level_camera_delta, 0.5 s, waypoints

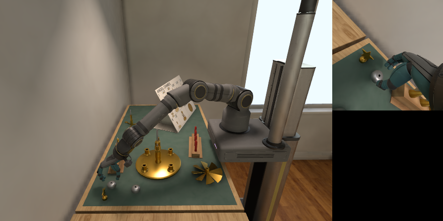R -238 569 613, -1 100 0, -100 -1 0, 44, tips 13 11 104, 20 67 105, 5 67 105. Base. Camera 1414, -1 40 92, 100 1 0

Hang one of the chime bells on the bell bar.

R501532500500500500488t500507500i500494500m500493500 B500500500
